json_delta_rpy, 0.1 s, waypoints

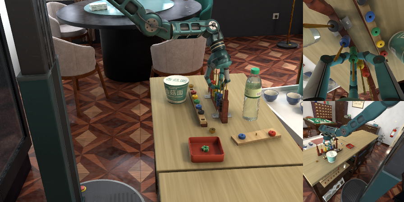R 600 23 898, -1 0 -100, -45 89 0, 22, tips 0 -19 152, 17 10 152, -16 9 152. Base. Camera 222 -1224 1492, 6 89 -46, 100 -9 -4

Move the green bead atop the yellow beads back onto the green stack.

{"arm": {"position": {"x": 0.1, "y": 0.0, "z": -17.9}, "grip": 0.04, "thumb": {"thumb_x": 0.0, "thumb_y": 4.8, "thumb_z": -1.9}, "index": {"index_x": -5.1, "index_y": -4.1, "index_z": -2.5}, "middle": {"middle_x": 5.1, "middle_y": -4.1, "middle_z": -2.0}}, "base": {"forward": 0.2, "left": 0.0, "turn_left": 0.0}}
